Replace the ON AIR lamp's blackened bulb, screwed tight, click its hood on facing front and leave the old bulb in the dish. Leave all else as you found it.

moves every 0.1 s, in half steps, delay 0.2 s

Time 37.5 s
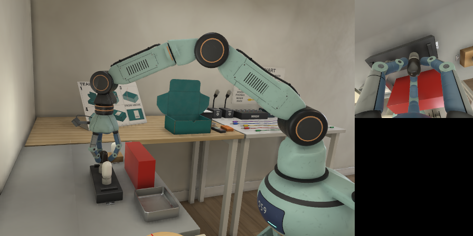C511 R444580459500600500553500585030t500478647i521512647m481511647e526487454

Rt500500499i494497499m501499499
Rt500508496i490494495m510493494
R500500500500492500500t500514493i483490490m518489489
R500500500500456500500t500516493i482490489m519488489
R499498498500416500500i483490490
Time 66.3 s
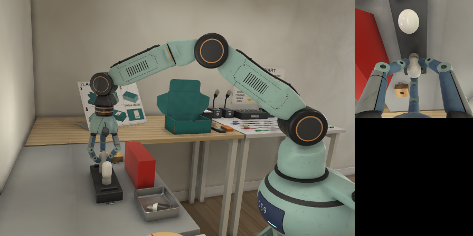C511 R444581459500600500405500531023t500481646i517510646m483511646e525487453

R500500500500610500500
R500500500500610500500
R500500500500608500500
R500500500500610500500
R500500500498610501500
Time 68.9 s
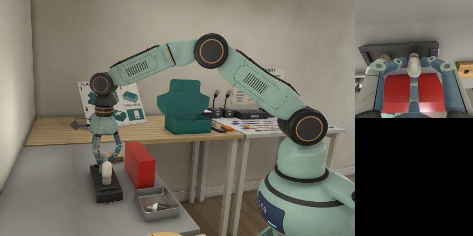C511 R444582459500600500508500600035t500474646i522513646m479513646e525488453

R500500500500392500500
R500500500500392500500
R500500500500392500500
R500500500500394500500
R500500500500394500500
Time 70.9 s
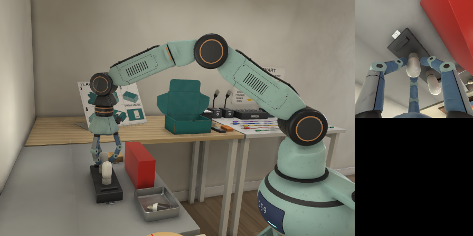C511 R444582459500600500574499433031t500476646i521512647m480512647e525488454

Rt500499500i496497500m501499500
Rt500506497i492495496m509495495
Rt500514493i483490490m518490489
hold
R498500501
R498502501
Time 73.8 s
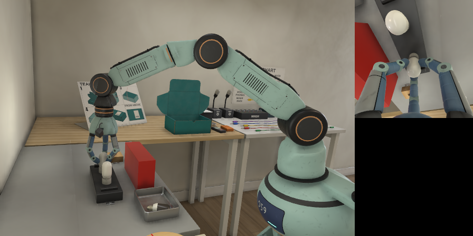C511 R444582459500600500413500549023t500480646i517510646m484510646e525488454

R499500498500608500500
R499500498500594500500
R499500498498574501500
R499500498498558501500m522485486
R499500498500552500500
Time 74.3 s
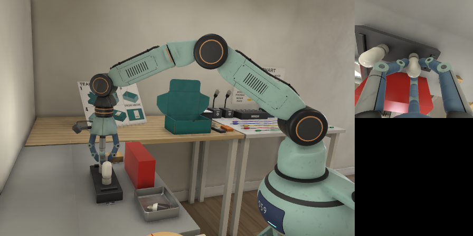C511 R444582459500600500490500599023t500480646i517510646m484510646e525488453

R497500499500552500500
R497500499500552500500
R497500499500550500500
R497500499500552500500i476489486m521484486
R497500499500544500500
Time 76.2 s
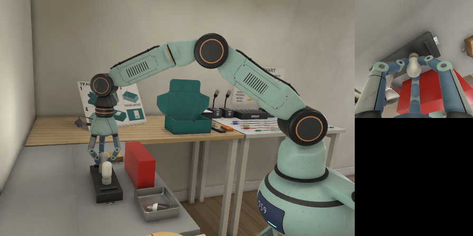C511 R445582459500600500563500578025t500479646i520506646m486513646e525487454

R500460500498494501500t500494500i505505500m492503500
R500450500497482503500t500482500i514511500m482508500
R503448501494458507500t500470500i524517500m473513500
R506452504492434512500t500463500i531520500m467517500
R510456505492416518500t500462500i534521500m464518500
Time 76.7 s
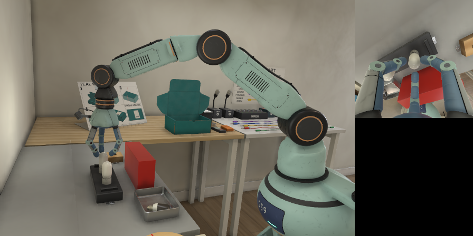C511 R445574459499600499558502581042t500470646i526512646m477517646e528484454

R515458505492406524500t500473501i528517500m471515500
R522462507498402529500i517511499
R526468507503402531500t500493500
R531474509508402533500t500495499
R536482510515402535500t500497499
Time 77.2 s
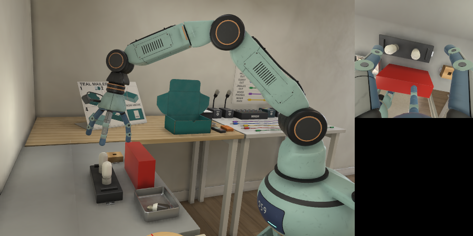C511 R448562460486598488483510598142t500421647i570540647m431540647e538472456

R538492511522406534500t500500499
R542498509528406534500t500501500
R545500511533406530500
R543502511535408525500
R538508511533418519500
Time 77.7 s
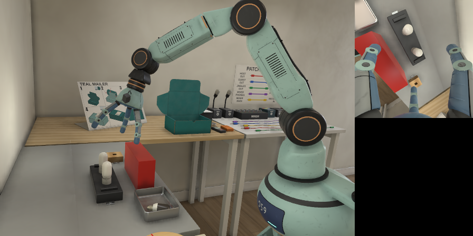C511 R457558462469593483413479545142t500418646i571541647m429541647e552460456

R533512509528432513500
R523516504523450508500
R511516502515468505500
R504510500509484501500
hold
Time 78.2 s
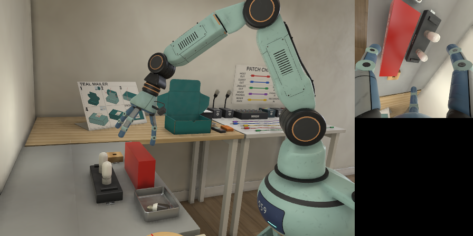C511 R467560464465592485412462472142t500418647i571541647m429541647e560456455

hold
hold
hold
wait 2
R500510500
R499524498
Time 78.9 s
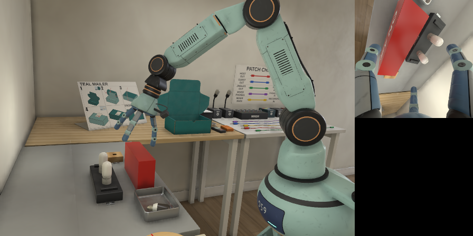C511 R467562464465593486414463465142t500418647i571541647m429541647e560456455

R497544497
R497562497
R497568499
R497562499
R497544499
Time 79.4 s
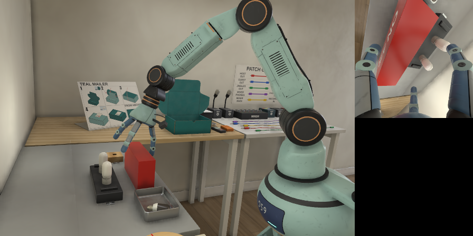C511 R467573464465593486414463465142t500418647i571541647m429541647e555459456

R500528500
R500514500
hold
hold
hold
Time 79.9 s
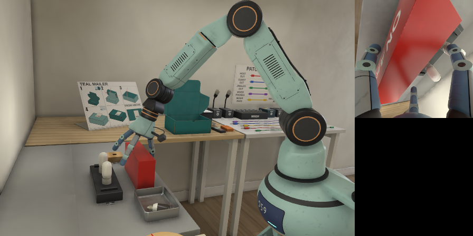C511 R466581464465593486414463465142t500418647i571541647m429541647e549463457

Rt500505500i496498500m504498500
hold
Ri496498500
Rt500503499i497498499m503498499
Rt500503500i497498500
Rt500503500i496498500m503498500
Rt500503500i496498500m504498500
Rt500504500i496498500m504498500
Rt500498500i496498500m504498500
Ri496498500m504498500
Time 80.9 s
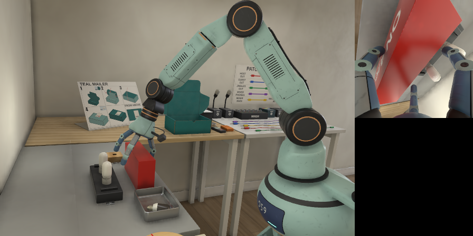C511 R466581464465593486414463465129t500426646i561536647m438536647e549463457

Rt500497500i496498500m504498500
Ri496498500m504498500
Ri496497500m504498500
Ri496497500m504497500
Ri496497500m504497500
Ri496498500m504497500
Ri496498500m504498500
Ri496498500m504498500
Ri496498500m504498500
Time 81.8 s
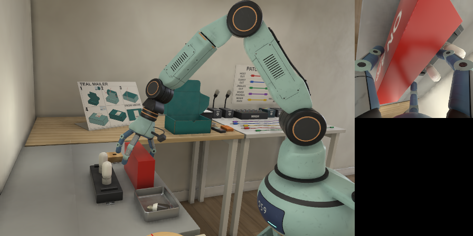C511 R466581464465593486414463465113t500424647i551529647m449530647e549463457

Ri496498500m504498500
Ri496497500m504498500
Ri496497500m504497500
Ri496497500m504497500
Ri496498500m504497500
Ri496498500m504498500
Ri496498500m504498500
Ri496498500m504498500
Ri496498500m504498500
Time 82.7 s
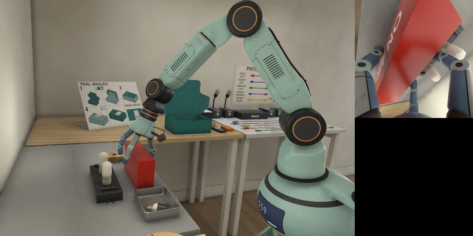C511 R466581464465593486414463465100t500424647i542524647m457524647e549463457

Ri496498500m504498500
Ri496498500m504498500
Ri496497500m504498500
Ri496497500m504497500
Ri496497500m504497500
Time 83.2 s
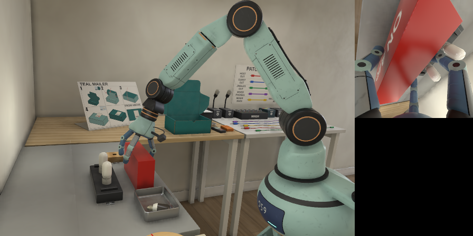C511 R466581464465593486414463465092t500424646i537521647m463521647e549463457

Ri495498500m505497500
Ri495498500m505498500
Ri495498500m505498500
Ri495497500m505498500
Ri496497500m504497500
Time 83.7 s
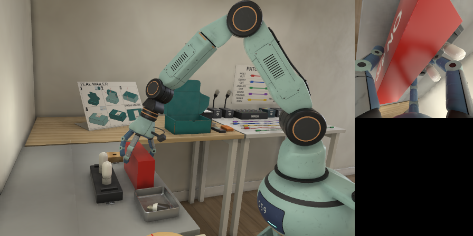C511 R466581464465593486414463465082t500424646i531518647m469518647e549463457

Ri495497500m504497500
Ri495497500m504497500
Ri495497500m505497500
Ri495497500m505497500
Ri495497500m505497500
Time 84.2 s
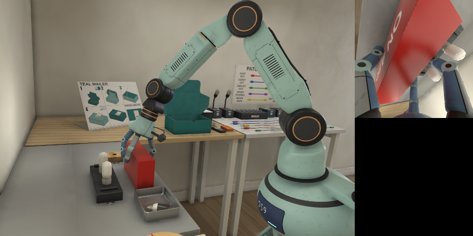C511 R466581464465593486414463465072t500424646i524514647m475514647e549463457

Ri495497500m505497500
Ri495497500m505497500
Ri495497500m505497500
Ri495497500m505497500
Ri495497500m505497500
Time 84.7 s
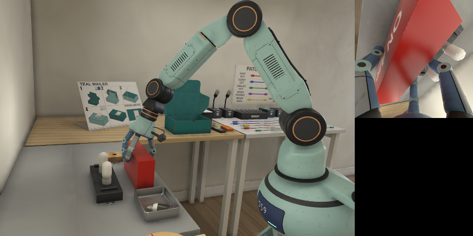C511 R466581464465593486414463465062t500424646i517510647m482510647e549463457

Ri495497500m505497500
Ri495497499m505497499
Ri495497499m505497499
Ri495497500m505497500
Ri496498500m504498500
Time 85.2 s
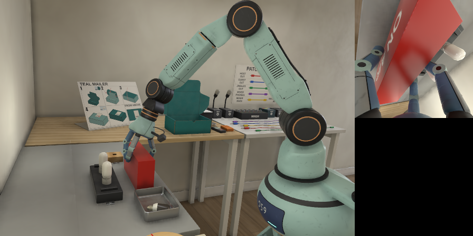C511 R466581464465593486414463465051t500424646i510506647m489506647e549463457

Ri496498500m504498500
R502496499t500514501i495497497m505497497
R502488499t500527501i484491489m516491489
R500474500t500537498i472485477m527485477
R498456501t500542495i466481467m534481468
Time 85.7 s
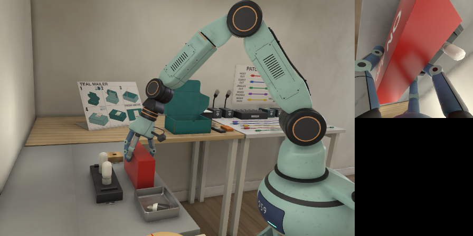C511 R466581464465593486414463465043t500427647i506503647m493503647e549463457

R500434500499500498500
R499412498500500496500t500540494i465478466m534479467
R488404492
R473412480501500497500
R453434467501500497500
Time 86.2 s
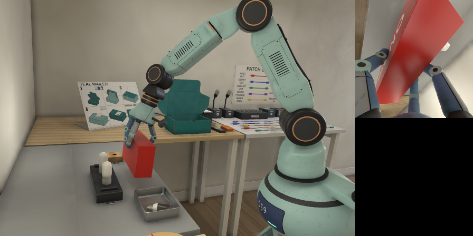C511 R466567464466593486414464465036t500436646i504504646m495505646e556458456

R433466453501500497500t500540495
R422490447501500497500
R421500445501500497500
R437500453
R457500467500498500500
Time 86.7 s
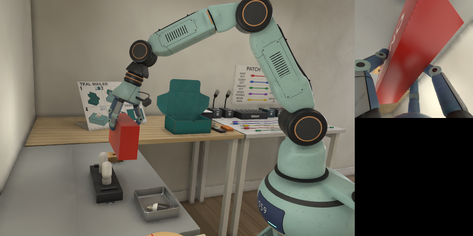C511 R452552454469594488413467465036t500436646i504504647m494504646e552461453

R478500483
R492500495
hold
hold
hold
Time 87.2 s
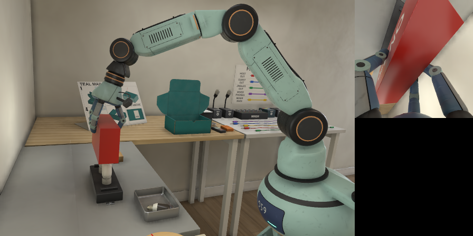C511 R442553447470595488413468464036t500436646i504504647m494504646e543467451

hold
R502508499501500497500
R502522499502502495500
R500544500
R500560500501500497500
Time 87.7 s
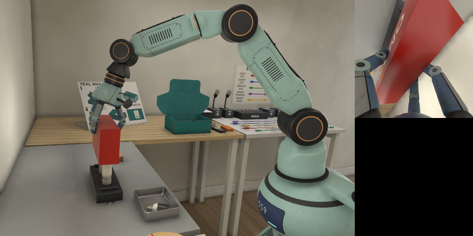C511 R442554447471595488412468464036t500436646i504504647m494504646e543467451

R502564499
R500556500
R500542500502500499500
R500530500
R502520499
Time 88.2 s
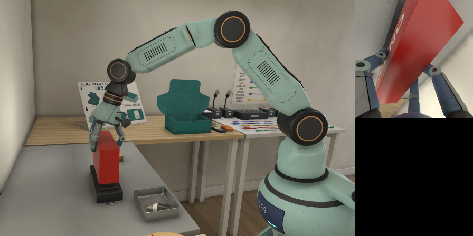C511 R442570447472596489412470464036t500436646i504504647m494504646e538472451

R500516500
R500510500
hold
hold
R500502500
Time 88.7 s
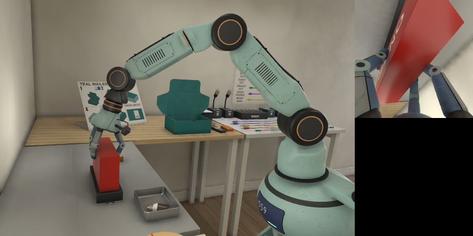C511 R442574447473596490412471464036t500436646i504504647m495504646e536474450

R500506500
R500510500
R500514500
R500518500
R498522501
R497526499
R497530499
R497528499
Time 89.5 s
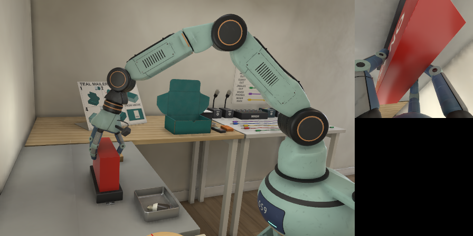C511 R442575447473596490411471464035t500436646i504504647m495505646e536474450

R497528499
hold
hold
R497518499
R497510499
R497502499
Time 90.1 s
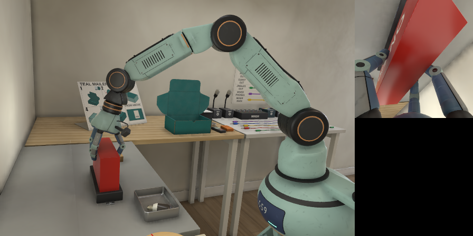C511 R442575447474596491411472464035t500437646i504505647m495505646e535475450

R497494499
R497494499
hold
hold
R500498500500500500500
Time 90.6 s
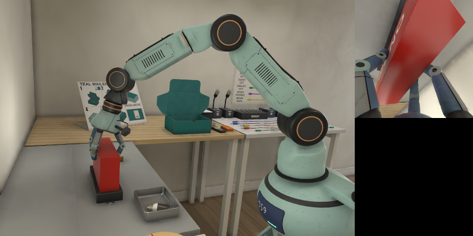C511 R442575447474596490411472464035t500437646i504504647m495505646e536474450

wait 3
R500500500t500536497i469480471m531480472
Rt500519503i496495496m505496497
Rt500495504i542521507m458522507
Rt500483501i561532503m437534502
Ri572538494m433535496
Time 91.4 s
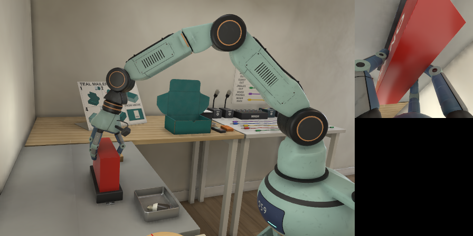C511 R442575447474596490411472464036t500436646i504505647m494505647e536474450

Rt500486497i541523491m460522491
Rt500493498i516510493m485509494
Rm497502498
Ri499500500m501500500
Rt500501500
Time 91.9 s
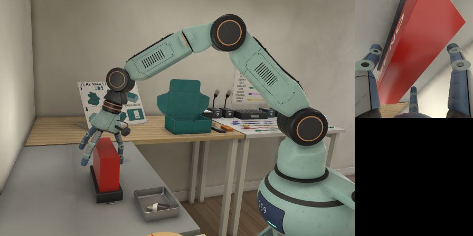C511 R442575447474596490411472464142t500418646i572541646m428541647e536474450

R500496500
R500484500499500503500
R500468500
R503448501
R508430503
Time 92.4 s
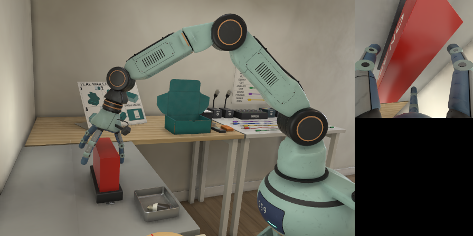C511 R442573447473596490411471464142t500418646i572541646m429541647e536474450

R518420508501500502500
R535422514502500506500
R556432523507502512500
R568448527509502518500
R568462525509502518500
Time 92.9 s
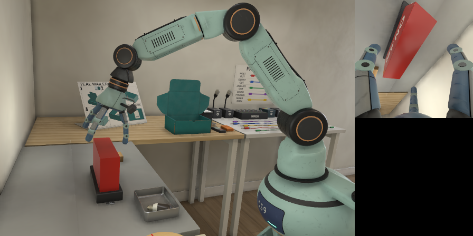C511 R446555448470595490412469464142t500418646i572541646m429541647e546465451

R556472523508502514500
R538482515505502509500
R521490509503502503500
hold
hold
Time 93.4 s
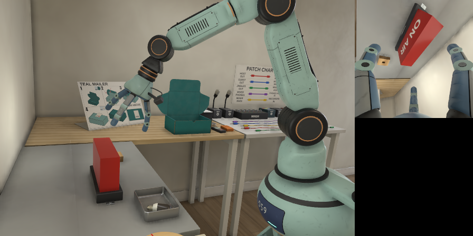C511 R462545455456590497417459463142t500418646i572541646m429541647e568452450

R500500500
hold
hold
hold
hold
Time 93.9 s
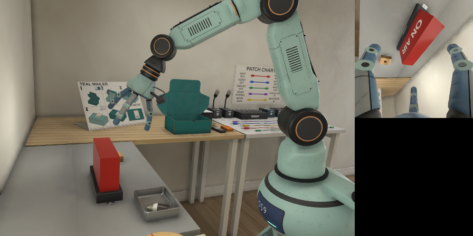C511 R463544455456590498417459463142t500418646i572541646m429541647e569452450

hold
hold
hold
hold
hold
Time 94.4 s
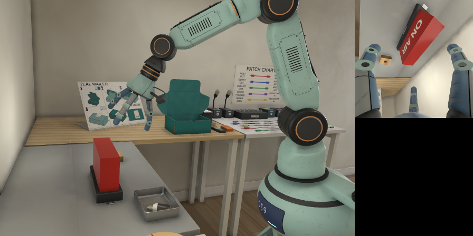C511 R463544455456590498417459463142t500418646i572541646m429541647e569452450

done
